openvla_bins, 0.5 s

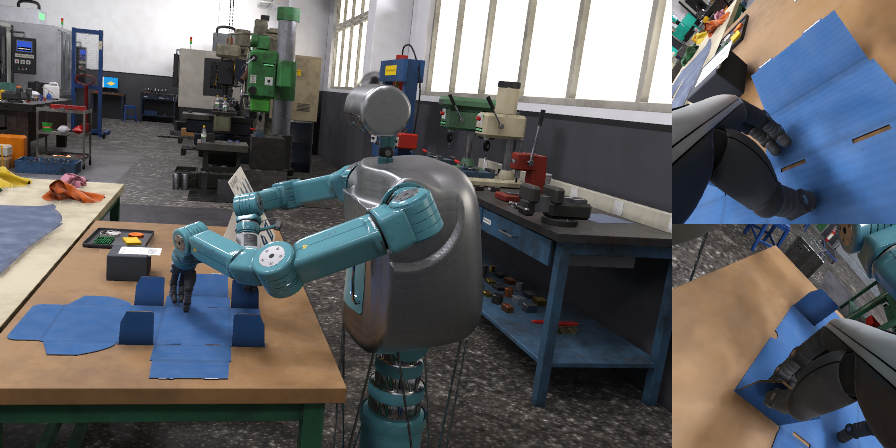R -221 163 1677, -9 98 20, 16 21 -96, 0, tips 15 38 124, 21 53 125, 4 54 125. L -391 199 1644, -10 97 21, 47 23 -85, 54, tips 15 -12 125, 21 -81 125, 4 -82 125. Base. Camera 577, 9 -98 -20

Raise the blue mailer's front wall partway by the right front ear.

119 120 125 127 126 134 0 129 136 125 127 122 126 129 124 126 128 128 128 128 128 128 103 128 128 128 128 128 128 128 128 128 128 128 128
